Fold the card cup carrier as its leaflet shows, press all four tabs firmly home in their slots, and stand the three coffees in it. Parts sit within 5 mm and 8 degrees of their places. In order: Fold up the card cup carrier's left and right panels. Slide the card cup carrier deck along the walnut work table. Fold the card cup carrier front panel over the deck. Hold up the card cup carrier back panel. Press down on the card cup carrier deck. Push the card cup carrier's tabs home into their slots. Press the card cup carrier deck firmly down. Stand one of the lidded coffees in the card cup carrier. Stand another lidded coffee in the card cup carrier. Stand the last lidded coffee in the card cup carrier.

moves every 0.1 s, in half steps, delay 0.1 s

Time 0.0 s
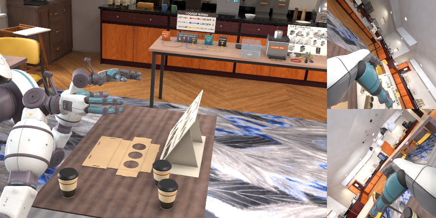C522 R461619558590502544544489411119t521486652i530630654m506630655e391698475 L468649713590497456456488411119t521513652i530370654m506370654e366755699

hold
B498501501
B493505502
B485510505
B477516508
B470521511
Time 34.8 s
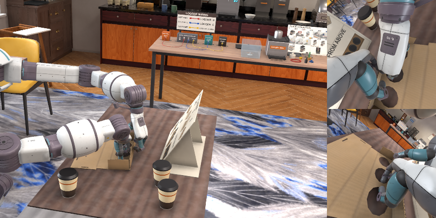C522 R466727647507600501516497599004t524540633i528573636m509555579e363682568 L474716662470590532437456564024t524472633i525411635m509446593e409663755

L511504498
Rt502512495i501488494 L527506495
Rt500504498i500496498 L536512494i501504498
Rt500499500i501500500 L538518494i501502499e506498470
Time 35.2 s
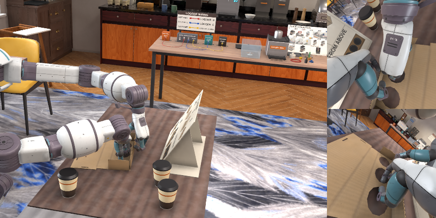C522 R466727647507600501517497599004t523540633i528573636m509555579e363682568 L477716662470590532438456565020t524472633i526418633m509446593e410663752

Ri500501500 L531524496i500499500
R503508499t500498500 L524524498
R501506498i500502501 L513518498i499496502
R500502500t500496500i500505501 Li499495502
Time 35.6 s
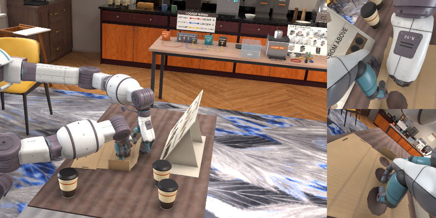C522 R467728647507600501517497598005t523539633i528574635m509555579e363682568 L483719661470590532438456565020t524472633i526418632m509446593e411664747

R500498500t500492502i499510501m500499504 Li499495502
R497488501501498498500t500499500i498506501m500499506
R485460507498494493500t501499500i498507501m500499507e494478481
R468436514495490483500t501497499i499505500m500500507e485470463 Li500499500
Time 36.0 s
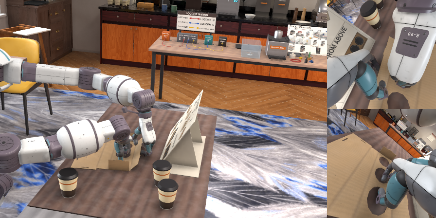C522 R466727646508600502517497599014t523534634i527581635m509554583e363682568 L484720661470590532438456565023t524472633i525412635m509446593e411664747

R443444524492492474500t501492501i499507499m500500506e465482441
R424474530493496466500t500490501i499508499m500500505e449502429 L498500499500498500500t500498500i500502500
R414490533494498464500t497489506i498509504e441508426 L501502496501486503500t500495500i501505500
R414492533494500462500t495489511i497508509e443504433 L503504492504470508500t500492500i501508500
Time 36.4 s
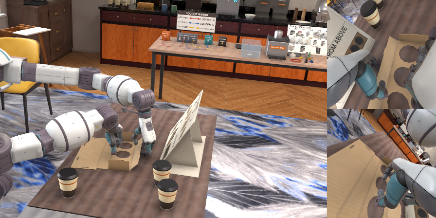C522 R457717651524597497512500599024t524527634i525589635m509554591e357678557 L484720661470590532438456565023t524472633i525412635m509446593e411664747

R415494536494500462500t498494508i498504507m500501501e447510445 L503504491504462508500t500491500i501505500
R415494536494498462500t500498503i499503505e452514456 L505502493504460508500i500505500
R415494536494498462500 L505502493504462508500t500504500i500501500m500500499
R421494532494500464500 L503502492506462508500t500500498i501506498m500500497
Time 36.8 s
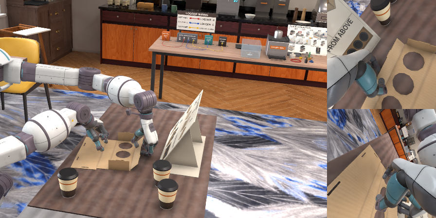C522 R440715657550586493512501599038t521518644i523597644m509554593e346680545 L484721659458587525427451548010t524463633i526420635m509446593e411664743

R448496520495500477500t501500500 L501504492506462508500t500502500i500502501m500501500
L502502494504462508500t500497500i500501501m500500501
R499500502 L503504492504462508500i500501500m500500501
L502504494504464506500t500493498i501507497m500500497
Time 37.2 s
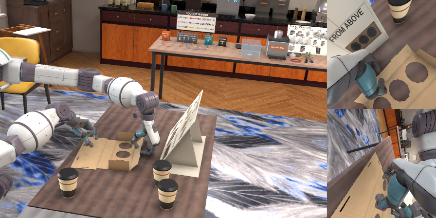C522 R430714661564576491512502599038t523518643i523599645m509555593e341684542 L484721657448584515420446525009t524464633i526423635m509446592e412664739

L499502496503476503500t500498500i500499500m500500501
L500500500m500500501
L500500500
hold
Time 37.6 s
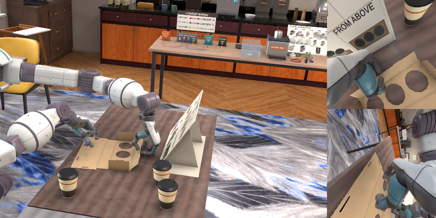C522 R430714662564577491512502599038t523518643i523599645m509555593e341684542 L484721656443582506419443509005t524460633i527424635m509446593e412664737

hold
Rt500497502i500504503m499500505
Rt503487507i502514508m499503524
Rt496479509i504520509m498528550
Rt498478506i505521505m498566552
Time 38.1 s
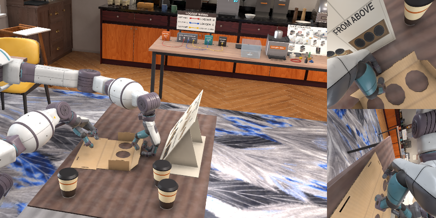C522 R430714662564577491512502599046t523513647i523605650m508554602e341684542 L484721656443582507419443510007t524461633i526422635m509446593e412664737

Rt498482501i505512501m499562532
Rt502490499i504506499m500539508
Rt500495499i502504499m500519500
hold
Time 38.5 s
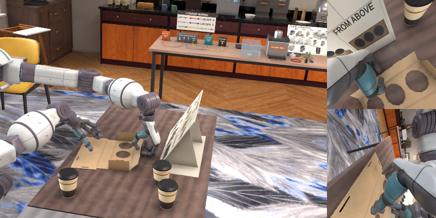C522 R430714662564577491512502599114t522488652i529626654m506620654e341684542 L484721656443582507419443510007t524461633i526422635m509446593e412664737

hold
hold
hold
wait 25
R492526463500492500500 L496500501500496500500t500497500i500502500
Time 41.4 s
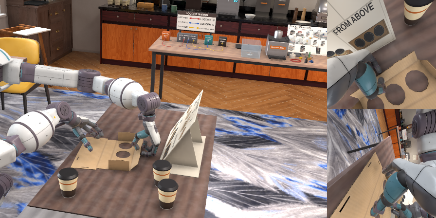C522 R430714662564577491512502599119t521487652i530630654m506630654e341684542 L484721656443582507419443510007t524461633i526422635m509446593e412664737

R485550433500486500500 L493502502500492500500t500495500i500505500e500494511
R486550438502488501500 L493502502500492500500t500495500
R494532475 L494500498500494500500i501505500
R500522500 L497500501t500498500i501505500
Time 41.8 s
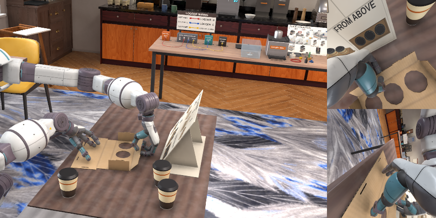C522 R428721652564576496505501600119t521487652i530630654m506630654e332685535 L482721656443582504418443506000t524456633i527427635m509446593e412664738

R501518503 L499502504500498500500t500498500i501505500
R502516501 L499502502500498500500t500497500i500505500
Ri504500500 L496498499501498498500t500496500i500499500
L487482500500498487500t500496500i500499500
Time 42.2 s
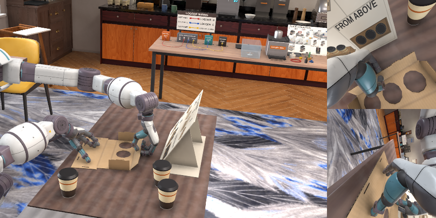C522 R428723653565576498504499600119t521487652i526630653m506630654e331686534 L482721656443582503418443504000t524454633i527432636m509446592e411664739

Ri505499501 L478464501499500472500t500496500
L471452503496500463500t500499498i500504498
Ri506500500 L468452501496500463500t501494496i502510495m500500497
Ri507499501 L465458503498500463500t502490493i503515492m500500496
